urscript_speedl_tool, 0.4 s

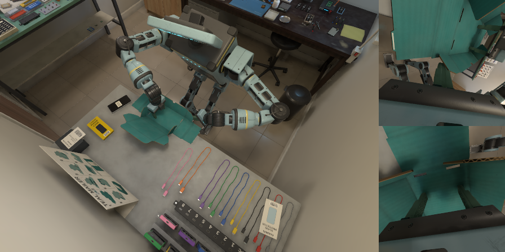R -200 1018 599, 1 100 -1, 57 0 82, 75. L 23 1003 547, -61 67 42, -55 -74 38, 0. Base. Camera 1883, -1 90 44, 100 1 0

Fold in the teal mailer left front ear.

speedl(in_tool([0.000, 0.000, 0.000, 0.00, 0.00, 0.00]), a=5) # right
rq_move(80) # right
speedl(in_tool([0.099, 0.113, 0.053, 0.00, 0.00, 0.00]), a=5) # left
rq_move(255) # left
set_base([0.000, 0.000, 0.000])
